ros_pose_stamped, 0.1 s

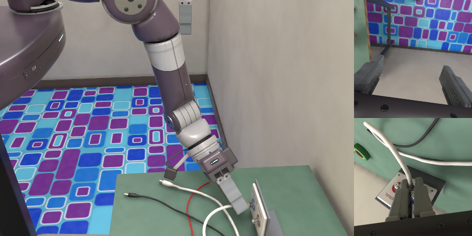R 559 -209 860, 53 -51 -67, -6 77 -63, 11. L 447 173 1119, 0 0 -100, 0 100 0, 94. Base. Camera 450 -711 1410, -3 83 -55, 100 2 -1
right_pose: {position: {x: 0.5591, y: -0.2088, z: 0.8599}, orientation: {x: -0.118, y: 0.907, z: -0.315, w: 0.252}}
right_gripper: {position: 0.0106}
left_pose: {position: {x: 0.4466, y: 0.1725, z: 1.1189}, orientation: {x: 0.000, y: -1.000, z: 0.000, w: 0.001}}
left_gripper: {position: 0.0940}
base: {forward: 0.0000, left: 0.0000, turn_left: 0.000}

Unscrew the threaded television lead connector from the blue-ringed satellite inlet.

right_pose: {position: {x: 0.5608, y: -0.2082, z: 0.8598}, orientation: {x: -0.158, y: 0.847, z: -0.445, w: 0.245}}
right_gripper: {position: 0.0079}
left_pose: {position: {x: 0.4468, y: 0.1724, z: 1.1187}, orientation: {x: 0.000, y: -1.000, z: 0.000, w: 0.001}}
